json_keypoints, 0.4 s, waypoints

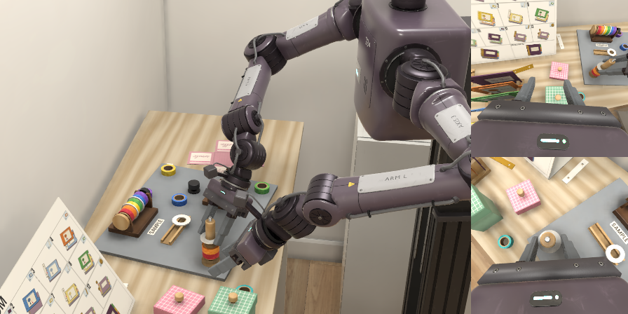R 479 85 88, 43 33 -84, 61 -79 0, 46. L 464 338 207, 64 -30 -71, -44 -90 -1, 58. Base. Camera 518 1576 1171, -5 -86 -50, -100 6 1
{"right": {"points": [427.5, 44.9, 188.4, 458.8, 110.9, 87.6, 499.4, 58.5, 87.7]}, "left": {"points": [387.4, 374.3, 292.6, 446.6, 302.6, 207.2, 480.7, 372.9, 207.6]}, "base": [0.0, 0.0, 0.000]}

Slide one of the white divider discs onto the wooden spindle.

{"right": {"points": [427.2, 44.9, 171.0, 453.8, 116.8, 70.1, 503.6, 52.5, 70.2]}, "left": {"points": [387.4, 374.1, 292.6, 446.6, 302.5, 207.2, 480.7, 372.7, 207.6]}}
